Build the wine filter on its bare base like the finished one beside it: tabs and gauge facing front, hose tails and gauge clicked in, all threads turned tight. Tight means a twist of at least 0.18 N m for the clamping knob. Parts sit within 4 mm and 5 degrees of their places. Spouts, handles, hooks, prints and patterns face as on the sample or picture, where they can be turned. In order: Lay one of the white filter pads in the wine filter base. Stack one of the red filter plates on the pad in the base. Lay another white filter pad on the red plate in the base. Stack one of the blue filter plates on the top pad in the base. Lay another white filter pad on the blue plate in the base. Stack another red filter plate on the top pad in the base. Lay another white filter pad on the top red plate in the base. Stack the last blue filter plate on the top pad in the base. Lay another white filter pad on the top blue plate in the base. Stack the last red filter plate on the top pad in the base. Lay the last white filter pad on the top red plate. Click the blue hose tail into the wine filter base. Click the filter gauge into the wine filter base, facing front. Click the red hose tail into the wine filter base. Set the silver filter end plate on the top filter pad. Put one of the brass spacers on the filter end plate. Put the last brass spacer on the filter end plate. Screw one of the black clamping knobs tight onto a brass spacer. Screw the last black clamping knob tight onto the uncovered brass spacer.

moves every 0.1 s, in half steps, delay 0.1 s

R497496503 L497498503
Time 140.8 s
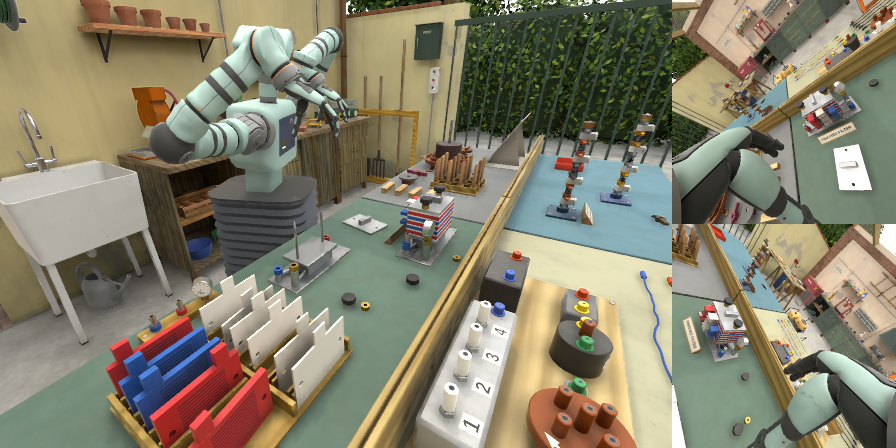C526 R487532439500600501598500482081t513490603i518589604m503590605e408533427 L494538537499600502401499515080t513510603i518411604m503410605e495472608

R497490503 L497490503
R495476503e493478502 L495476503e493480499
R495458503498500499500e487458502 L495460503498500499500e489462501
R495446503e490446502 L495450503e487454502
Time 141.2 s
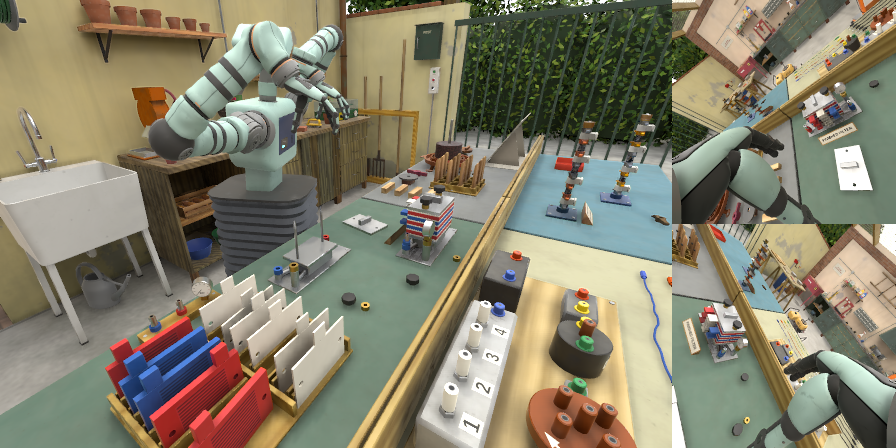C526 R487527439501600501598500482081t513490603i518589604m503590605e407527427 L494533537499600502401499515080t513510603i518411604m503410605e493467608

R496448505e496448502 L496450505e490458502
R499454504e496452502 L500452503e492460501
R503460503e494456500 L504460501e493462499
R503470500e494464500 L503472503e498466496
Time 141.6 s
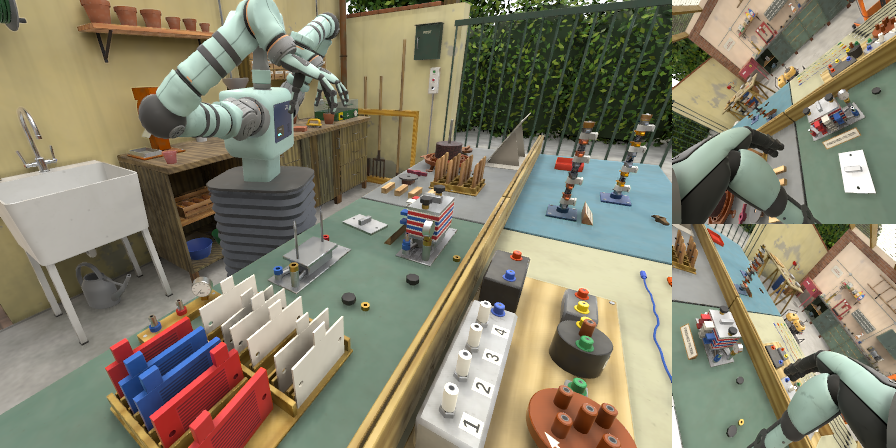C526 R486518440501600501598500482081t513490603i518589604m503590605e407519428 L494523537499600502401499515080t513510603i518411604m503410605e491460609

R502486501e493478499 L503486503e502476494
Re497494500
L497500503
hold
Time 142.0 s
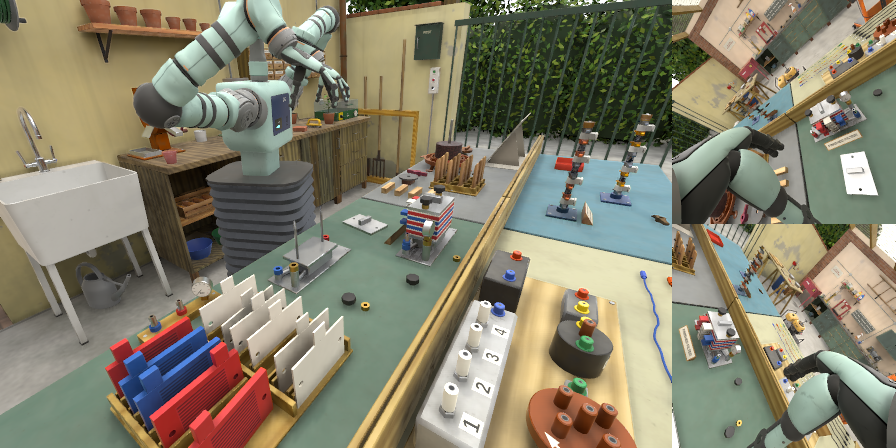C526 R487516439500600500598500482081t513490603i518589604m503590605e406513428 L495521537499600502401499515080t513510603i518411604m503410605e491455609

R499494504500500500500 L497494503500500500500
hold
B497497503
B493493508
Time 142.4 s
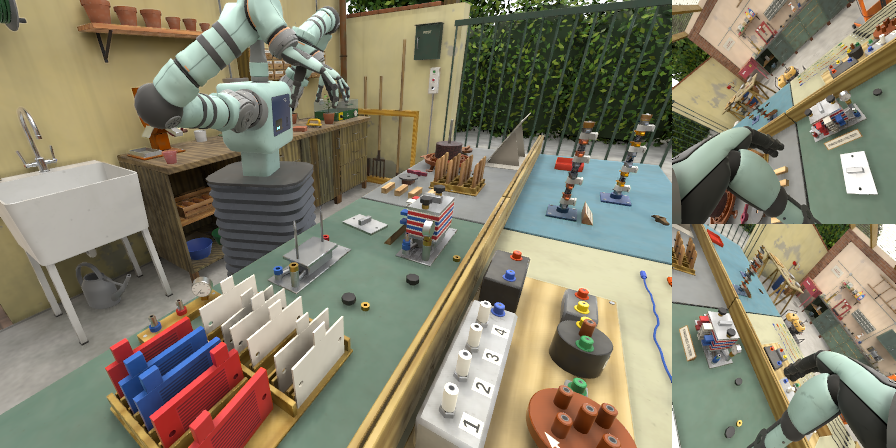C526 R487516440500600501598500482081t513490603i518589604m503590605e406513428 L495521537499600502401499515080t513510603i518411604m503410605e491455609

B487487514
B481481520
B476475526
B472470531
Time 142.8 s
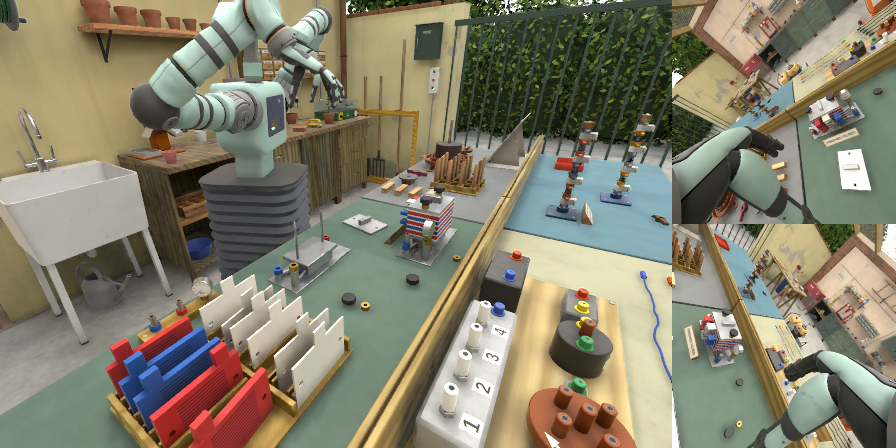C526 R485515437500600500599500488081t513490603i518589604m503590605e404514420 L487521535499600502400499509080t513510603i518411604m503410605e478455606

B468466536
B464461541
B461457545
B458455547
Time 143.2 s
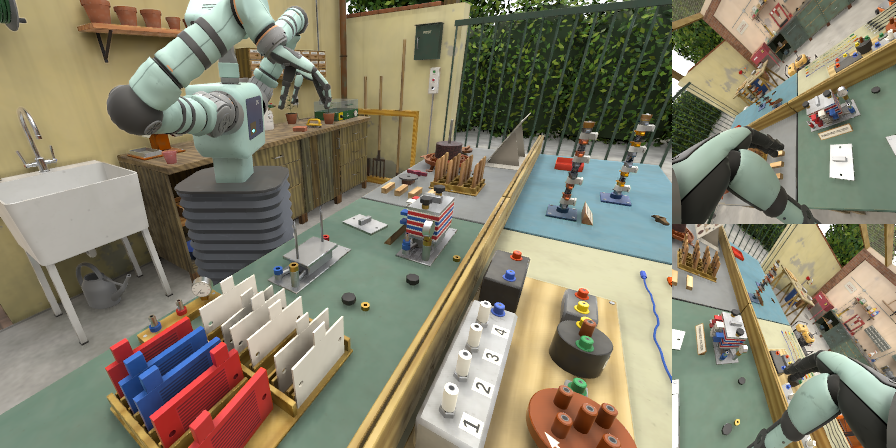C526 R482515432500600500600500499081t513490603i518589604m503590605e404514408 L473521529499600502400499498080t513510603i518411604m503410605e461455600

B456452550
B455450552
B454449553
B453449553
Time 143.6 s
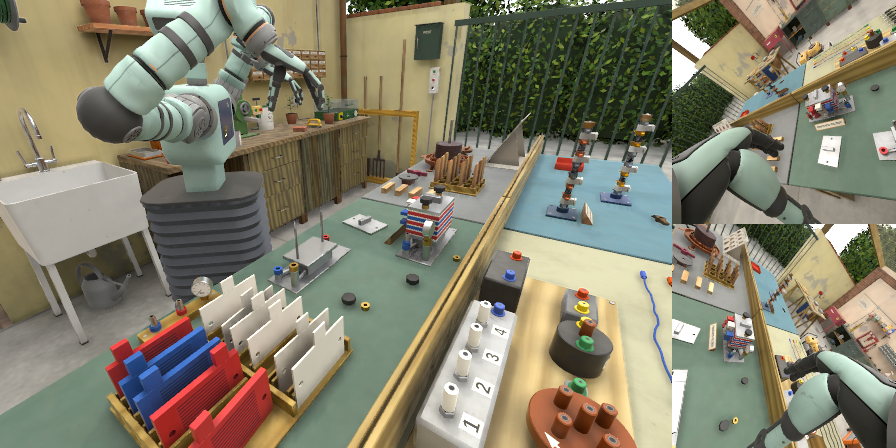C526 R478515422500600501599500516081t513490603i518589604m503590605e407513383 L453521516499600501402499481080t513510603i518411604m503410605e425455583

B453449553
B455450552
R500496503 B456452550
B458454548
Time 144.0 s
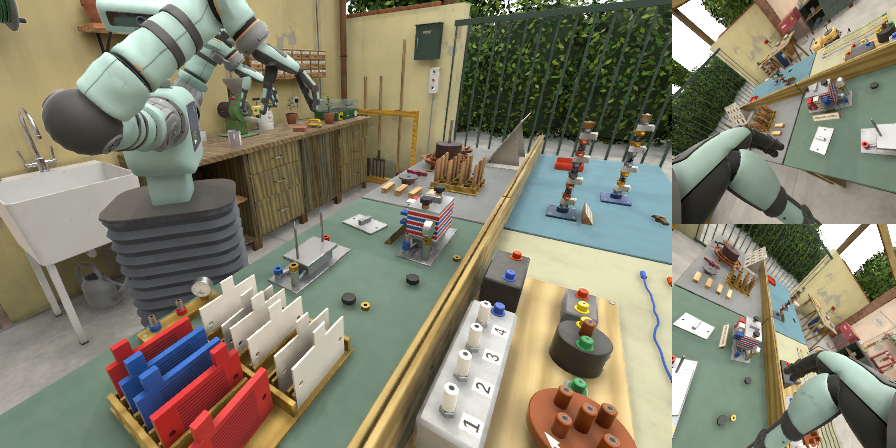C526 R477515414500600501595500530081t513490603i518589604m503590605e410513368 L438521503498600501406499467080t513510603i518411604m503410605e404455568

B461457545
B464461540
B467466536
B472471532
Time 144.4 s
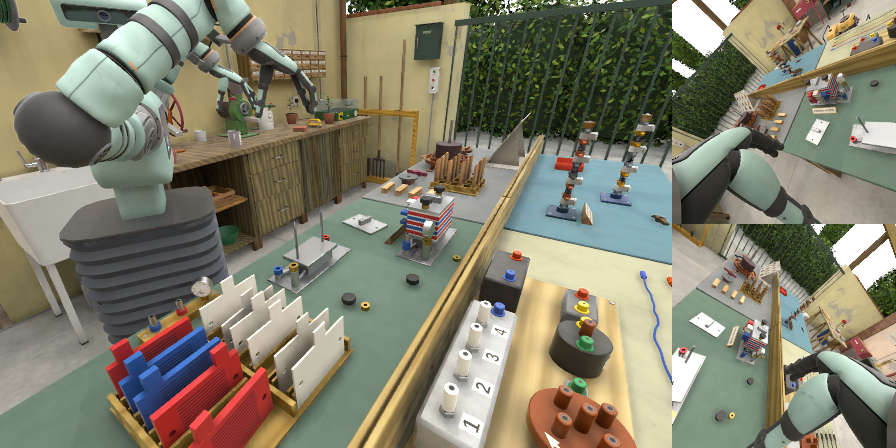C526 R477515406500600501590500543081t513490603i518589604m503590605e417513351 L426521489498600501411499455080t513510603i518411604m503410605e383455549

B477475526
B482480520
B486486515
B492493509
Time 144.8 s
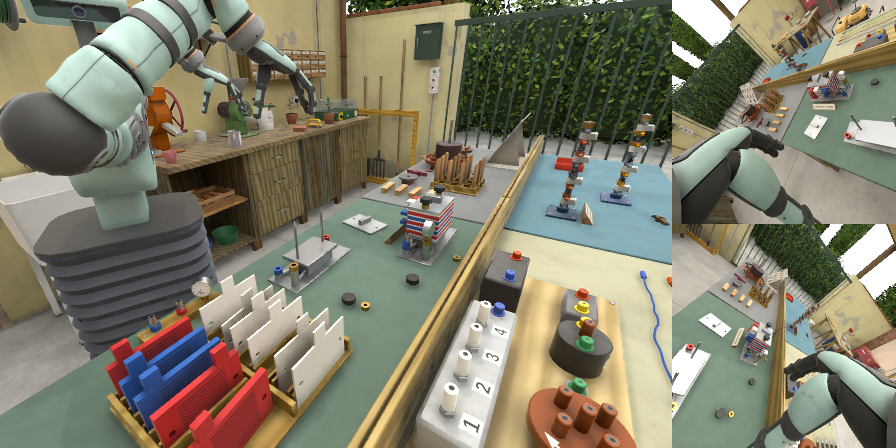C526 R477515402500600501587500550081t513490603i518589604m503590605e422513342 L420521481498600501415499448080t513510603i518411604m503410605e372455536

hold
hold
hold
hold
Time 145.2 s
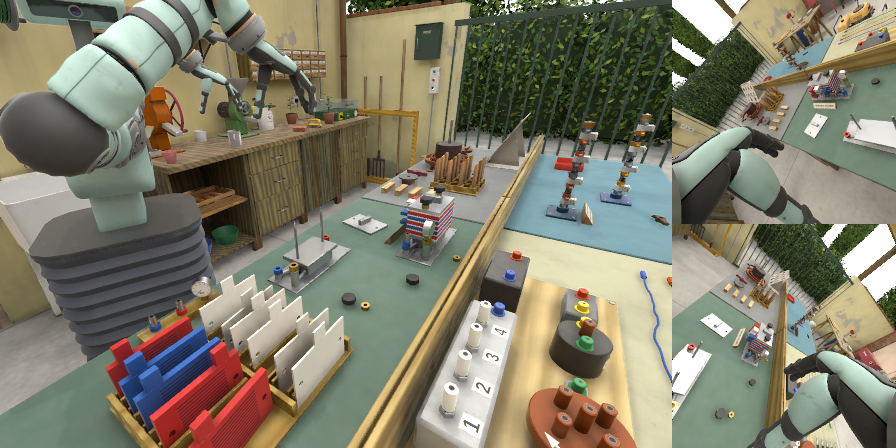C526 R477515402500600501586500550081t513490603i518589604m503590605e423513340 L419521481498600501415499447080t513510603i518411604m503410605e370455534

hold
hold
hold
hold
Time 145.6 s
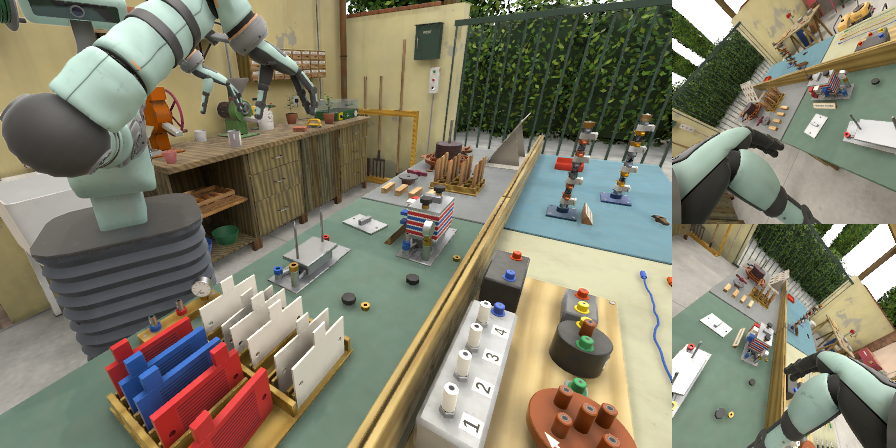C526 R477516401500600501586500550081t513490603i518589604m503590605e423513340 L420521480498600501415499447080t513510603i518411604m503410605e370455533

hold
hold
R509502508504504495500t500504501i500497501m500496500
R524508515507510488500t500509501i500491501m500491500
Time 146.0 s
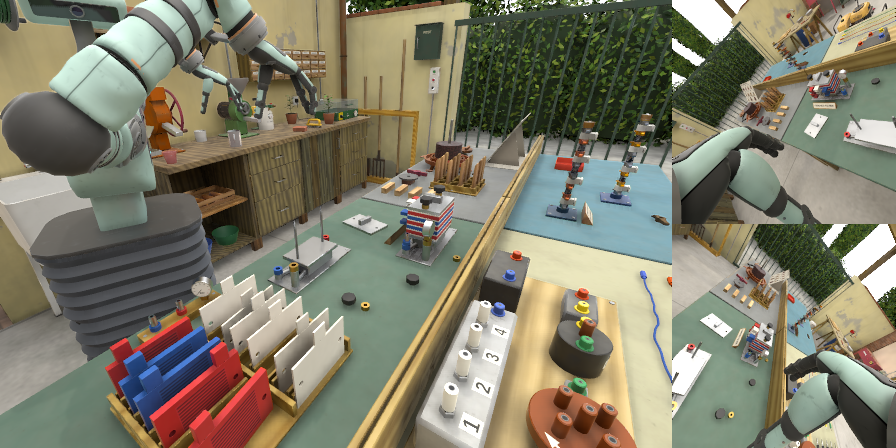C526 R478516403501600502587498549081t513490604i518589604m503589605e423514340 L420521481498600501415499447080t513510603i518411604m503410605e370455533

R545522527512514479500t500511501i500489501m500488500
R560538540515514470500t500513500i500488500m500488500
R565550547514510465500t500511500i500490500m500488500
R562556550514504462500t500511500i500489500m500488500
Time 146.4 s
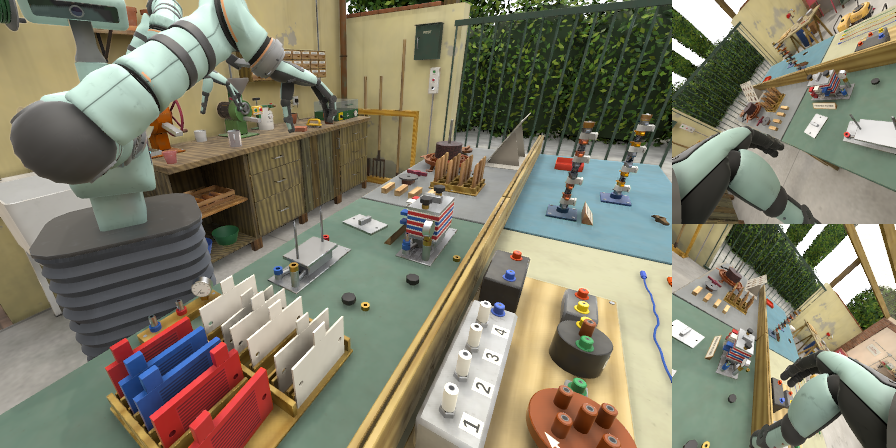C526 R490523409518598509589480540061t513503605i518576605m503576605e424516340 L420521480498600501415499447080t513510603i518411604m503410605e370455533

R558562552512494461500t500513500i500489500m500488500
R553568552509484461500t500507500m500492500
R543574552507472461500t501511498i500494499m500497499
R530576554504460461500t500499500i500498500m500498500
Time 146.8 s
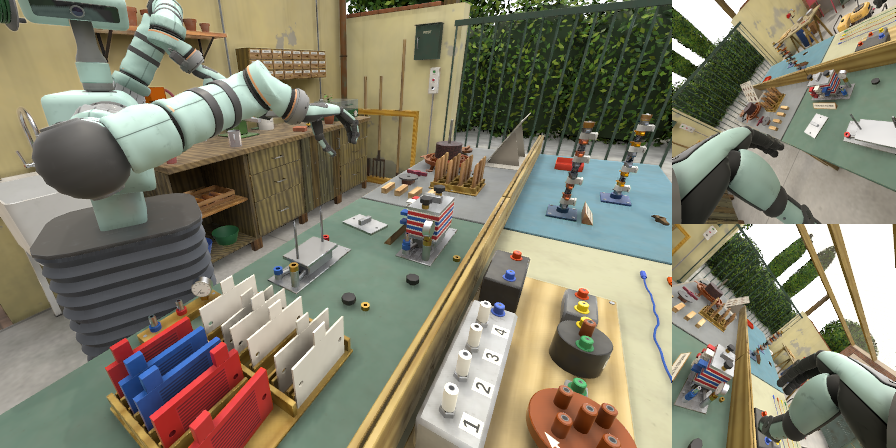C526 R505539422546587520574451546035t513516604i518563605m503564605e427523342 L420521481498600501415499447080t513510603i518411604m503410605e370455533

R510574553501450464500t500501500i500498500
R494572550497444469500t501516497i500488498m500493499
R475564542495440475500t500501500i500498500m500498500
R460558535490438481500t500509498i500493499m500496499
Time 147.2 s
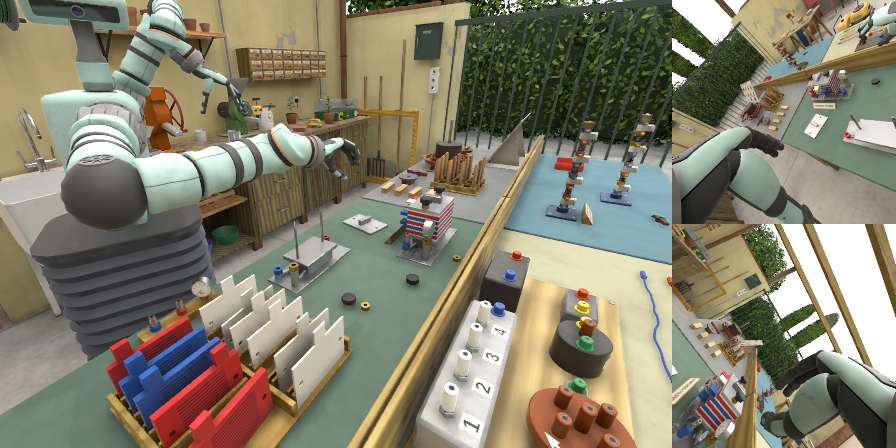C526 R506554432553576537542439567023t513523603i518557605m503560605e429532343 L420521480498600501415499447080t513510603i518411604m503410605e370455533

R447552523488438487500t499493501i500505501m500501501
R437548507485440490500
R423548492481440495500
R413548482477440496500m500501500
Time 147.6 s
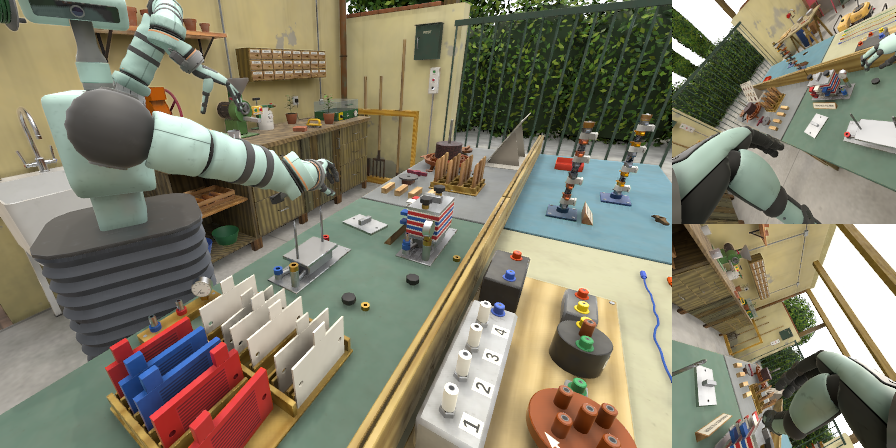C526 R492567437538576552495445584028t513519604i518560605m503560605e434511348 L420521481498600501415499447080t513510603i518411604m503410605e370455533

R410546471474442499500
R410542464472446502500
R414536456469452503500
R416534448469456503500
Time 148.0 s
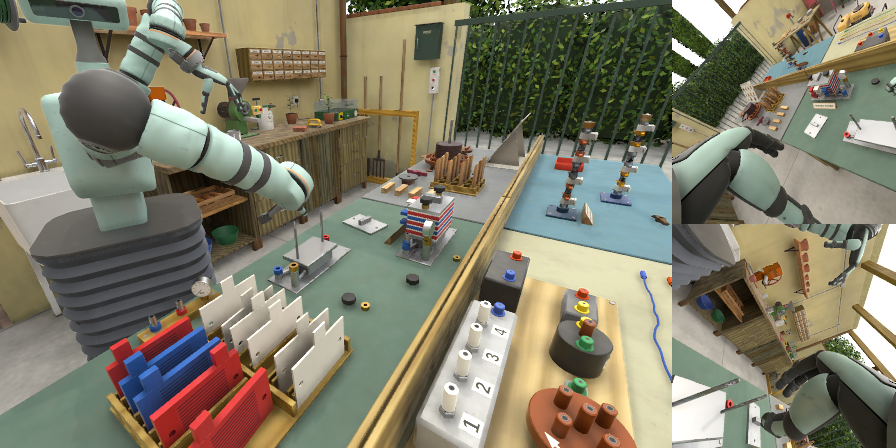C526 R475576430520585549464460585030t512518604i518561605m503561605e434508348 L420521480498600501415499447080t513510603i518411604m503410605e370455533

R417530443469460505500
R422526437468462504500
R426524432466464506500
R428522427465468507500
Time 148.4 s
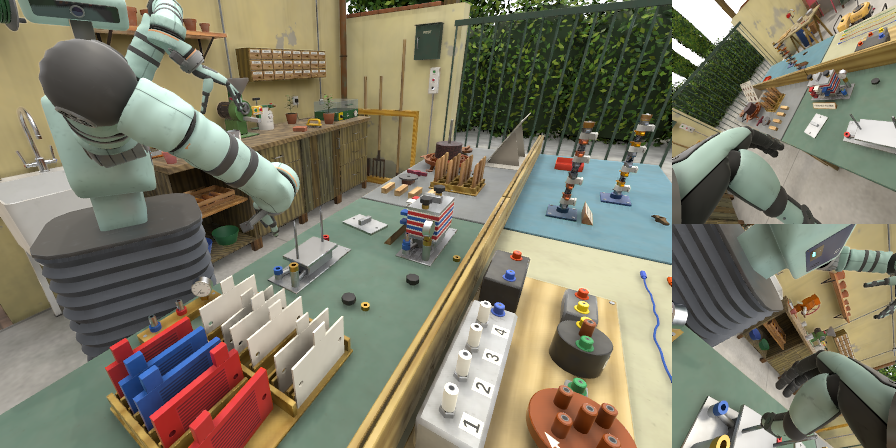C526 R455585415504596529439480576030t512518604i518561605m503561605e430499349 L420521481498600501415499447080t513510603i518411604m503410605e370455533

R431518424463470510500
R437516423458470512500
R446516428456470515500
R456516437455472517500
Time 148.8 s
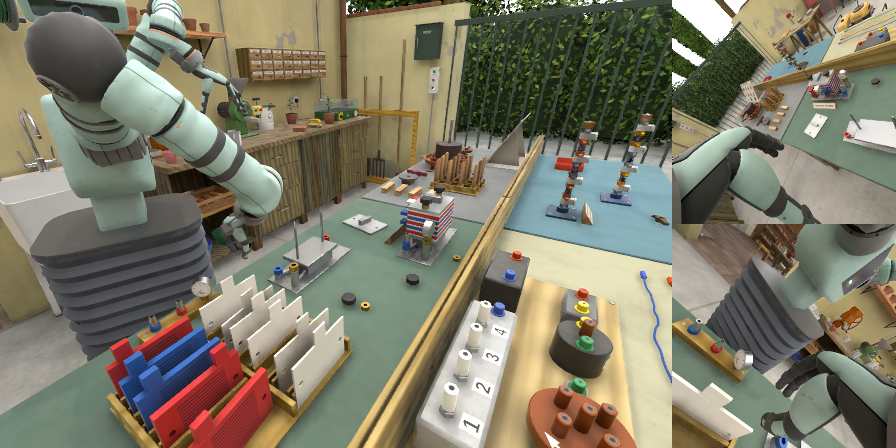C526 R443589399494600503426493566030t512518604i518561605m503561605e429494350 L420521480498600501415499447080t513510603i518411604m503410605e370455533

R474514460463480513500
R490510484474488509500
R495504496486494504500
hold
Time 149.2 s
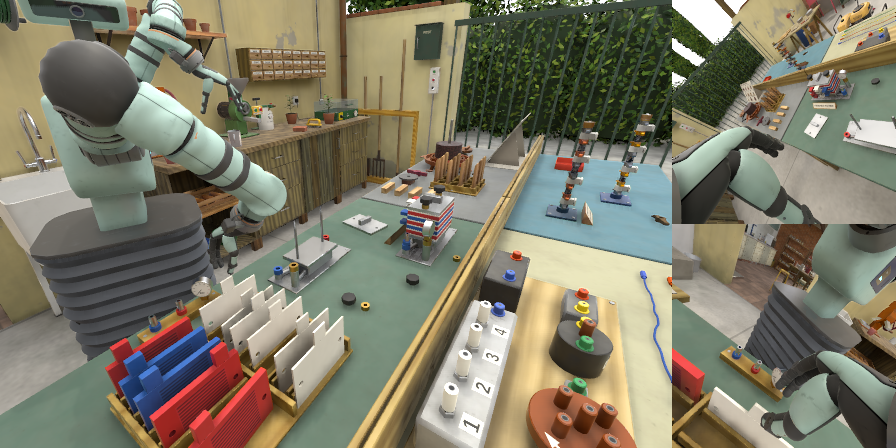C526 R438592391486597478418501557030t512518604i518561605m503561605e431502348 L420521480498600501415499447080t513510603i518411604m503410605e370455533

hold
hold
hold
R496496502
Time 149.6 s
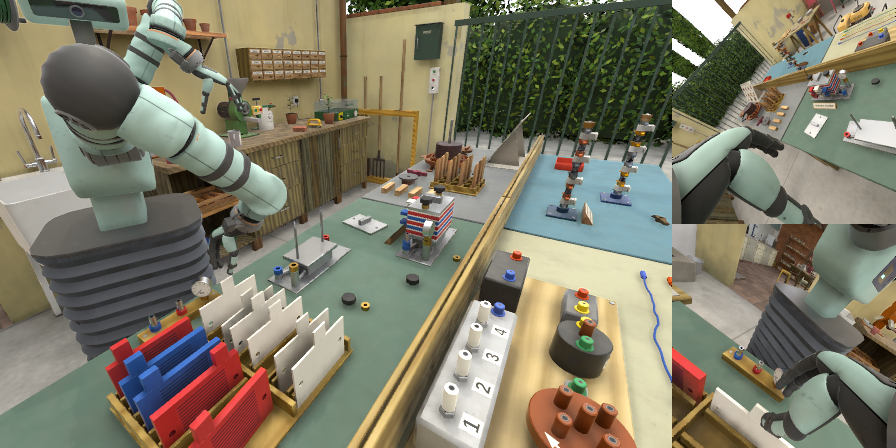C526 R438592391486597478417501556030t512518604i518561605m503561605e431502348 L420521481498600501415499447080t513510603i518411604m503410605e370455533

R496494502
hold
hold
R497508500t500502500i500498500m500498500
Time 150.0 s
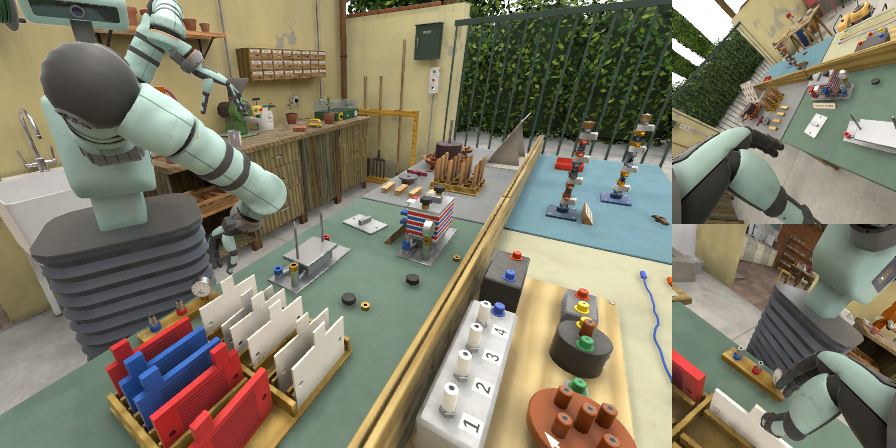C526 R438592391486597478417501556030t512518604i518561605m503561605e431501348 L420521480498600501415499447080t513510603i518411604m503410605e370455533

R497522500502500501500t500505500i500495500m500495500
R497534500i500495500m500495500
R498538499t500504500i500496500m500496500
R497534500t500504499i500497499m500498499
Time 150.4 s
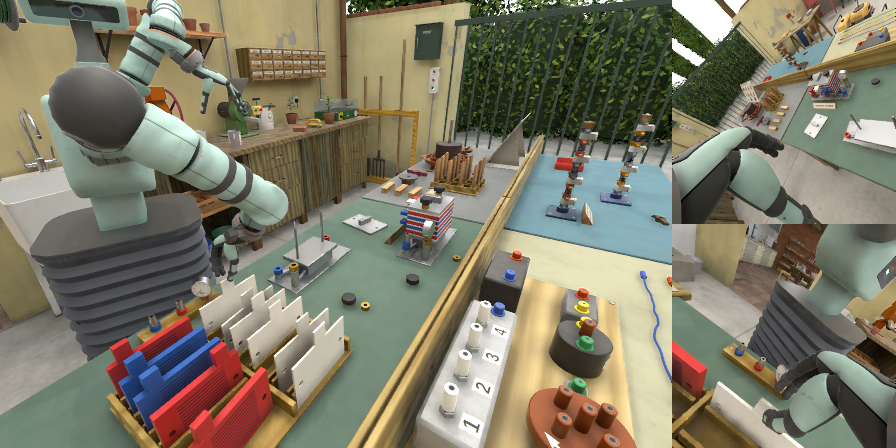C526 R438599391485597479417500556021t513523604i518556605m504556605e432510347 L420521480498600501415499447080t513510603i518411604m503410605e370455533

R497526500t502516495i500489497m500494498
R496512502t500501500i500499500m500499500
Rt501509497i500493498m500496499
Rt499493502i500505501m500502501
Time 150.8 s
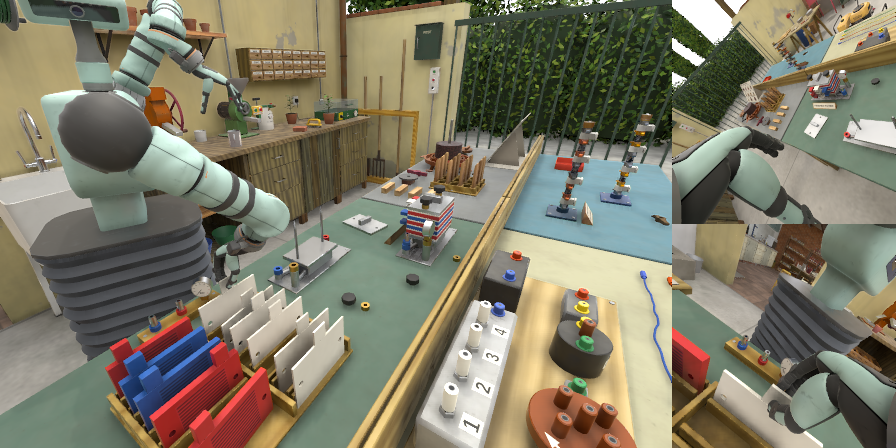C526 R438603391486597479417500556009t513530603i518550604m503553604e433514346 L420521481498600501415499447080t513510603i518411604m503410605e370455533

Rt499494502i500504501
hold
Rt500503501i500492500m500493500
Rt501509500i500491500m500492500
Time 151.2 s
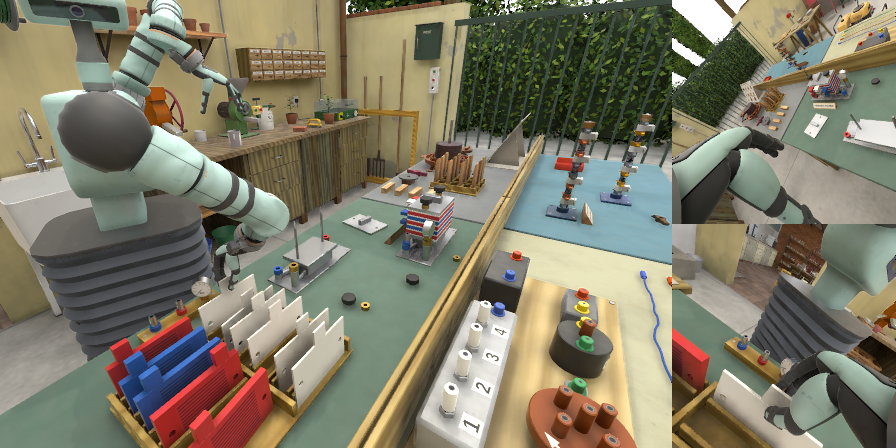C526 R438603391486597479417500556017t512525604i518554605m503554605e433514346 L420521481498600501415499447080t513510603i518411604m503410605e370455533

Ri500493500
hold
Rt500504499
Rt500506499i500498500m500498500
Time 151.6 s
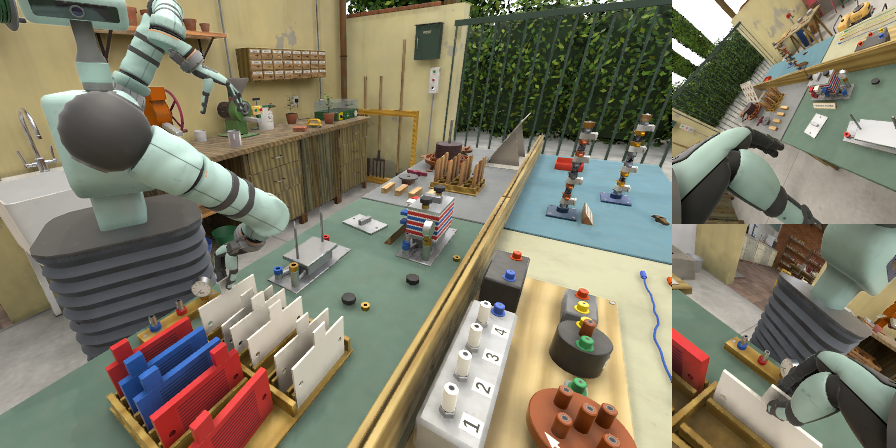C526 R438603391486597479417500556002t513533604i518547606m503547605e433514346 L420521481498600501415499447080t513510603i518411604m503410605e370455533

Rt500508498i499497499m500497500
Rt500509498i499496499m500496500
Rt500510497i499495498m500496499
Rt500510496i500494498m500495498
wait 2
R499482502
R499462502498502499500
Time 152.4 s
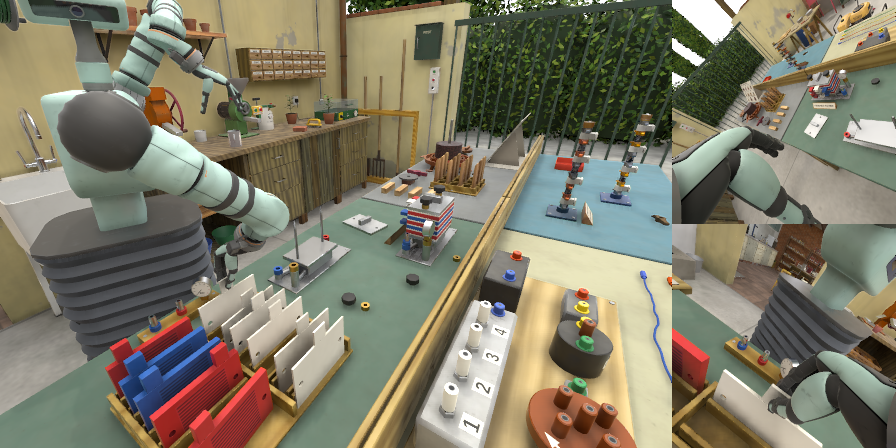C526 R438603391486597479417500556000t513534604i518546606m503546606e433512346 L420521480498600501415499447080t513510603i518411604m503410605e370455533

R497440510492502494500
R498424524486504486500
R499422551476512479500
R499428575468518479500
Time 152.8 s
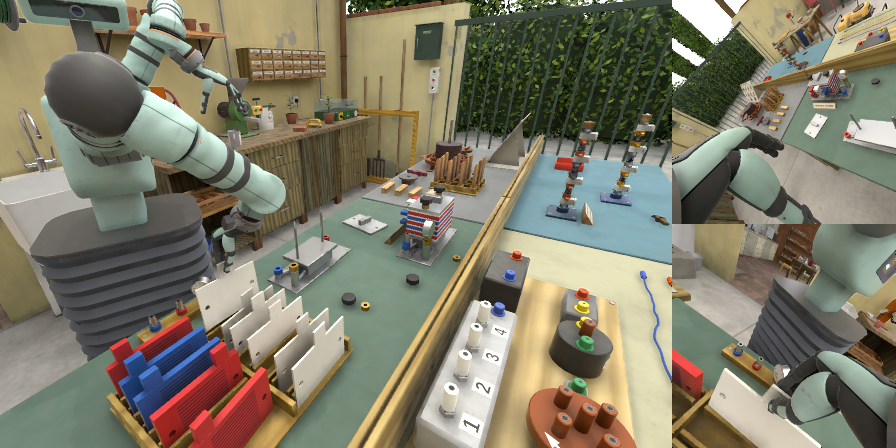C526 R438591394491596474419508558000t513534604i518546606m503546606e431501349 L420521480498600501415499447080t513510603i518411604m503410605e370455533

R504432585467522480500
R510436587467524483500
R513440590466522487500
R512442594465520489500
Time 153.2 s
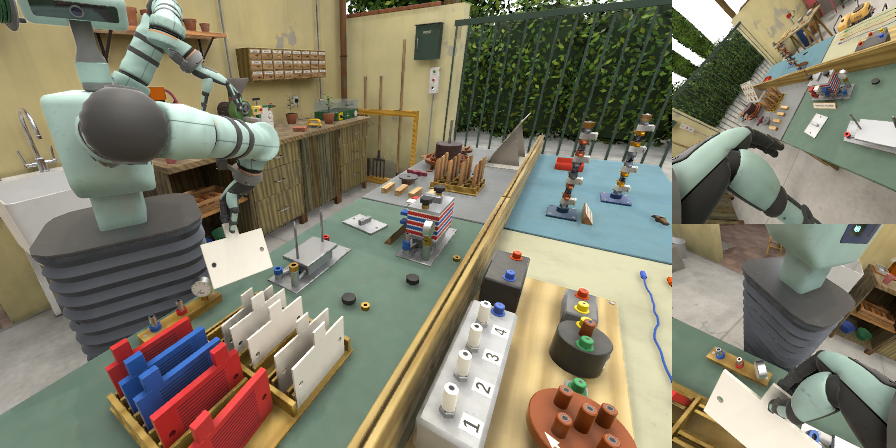C526 R440574412499586448433538564000t513534604i518546606m503546606e445523355 L420521480498600501415499447080t513510603i518411604m503410605e370455533

R513444600462518489500
R511448601459516489500
R513456603458510485500
R517466601457502482500e549448659
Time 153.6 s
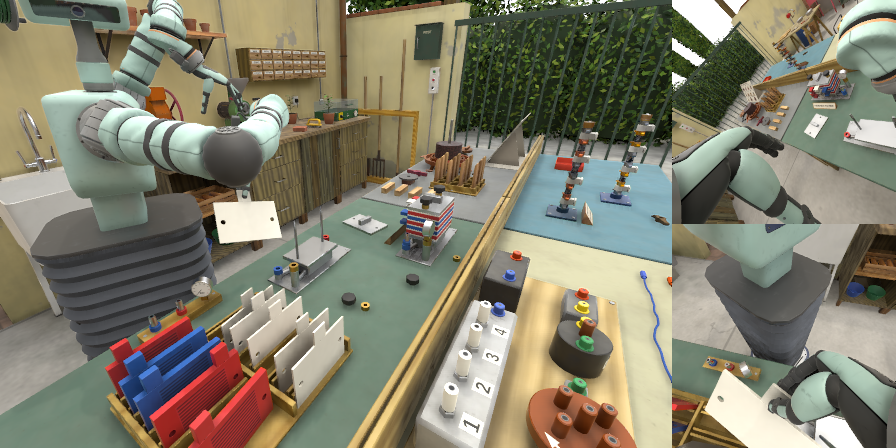C526 R444563433497566425445562556000t513534604i518546606m503546606e465527387 L420521481498600501415499447080t513510603i518411604m503410605e370455533

R522486595455490475500e528422662
R527508586456480468500e505416659
R527532567464470462500e487434643
R525550548474460460500
